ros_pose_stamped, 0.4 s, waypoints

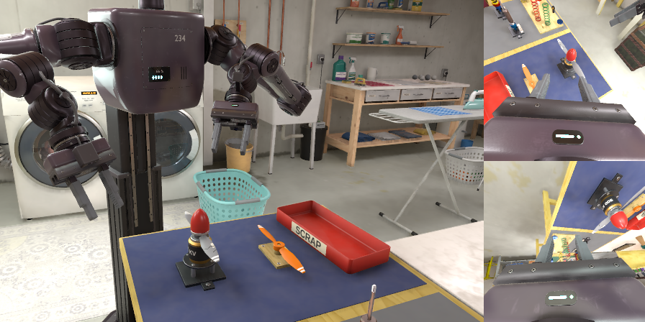R 427 -337 1056, 57 15 -81, -9 99 12, 42. L 409 -19 1109, 42 -58 -70, -80 -60 1, 58. Camera 1066 -602 1366, -69 66 -31, 68 73 3
right_pose: {position: {x: 0.4272, y: -0.3372, z: 1.0564}, orientation: {x: -0.023, y: 0.951, z: 0.072, w: 0.299}}
right_gripper: {position: 0.0423}
left_pose: {position: {x: 0.4087, y: -0.0193, z: 1.1089}, orientation: {x: 0.823, y: -0.413, z: 0.347, w: 0.177}}
left_gripper: {position: 0.0576}

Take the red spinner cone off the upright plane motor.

right_pose: {position: {x: 0.4323, y: -0.3350, z: 0.9867}, orientation: {x: -0.091, y: 0.959, z: 0.028, w: 0.268}}
left_pose: {position: {x: 0.4717, y: -0.1504, z: 1.0396}, orientation: {x: 0.893, y: -0.328, z: 0.290, w: 0.103}}
